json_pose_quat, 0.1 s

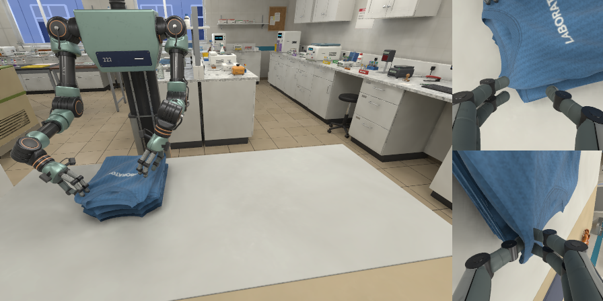R 553 -134 894, 28 68 -67, 26 62 74, 1, tips 0 -9 144, 12 9 145, -12 9 146. L 530 108 954, 12 -44 -89, -87 38 -31, 50, tips 0 34 146, 12 -33 147, -12 -33 147. Base. Camera 1254 300 1412, -87 12 -48, 14 99 -1
{"right": {"position": [0.553, -0.134, 0.894], "rotation": [0.078, 0.176, 0.898, 0.397], "gripper": 0.001, "thumb": [0.000, -0.009, 0.144], "index": [0.012, 0.009, 0.145], "middle": [-0.012, 0.009, 0.146]}, "left": {"position": [0.530, 0.108, 0.954], "rotation": [0.064, 0.511, -0.827, 0.225], "gripper": 0.050, "thumb": [0.000, 0.034, 0.146], "index": [0.012, -0.033, 0.147], "middle": [-0.012, -0.033, 0.147]}, "base": [0.000, 0.000, 0.000]}

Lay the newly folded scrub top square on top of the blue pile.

{"right": {"gripper": 0.000, "thumb": [0.000, 0.004, 0.138], "index": [0.012, -0.001, 0.141], "middle": [-0.012, -0.002, 0.141]}, "left": {"position": [0.538, 0.107, 0.951], "rotation": [0.045, 0.465, -0.849, 0.248], "middle": [-0.012, -0.032, 0.146]}}
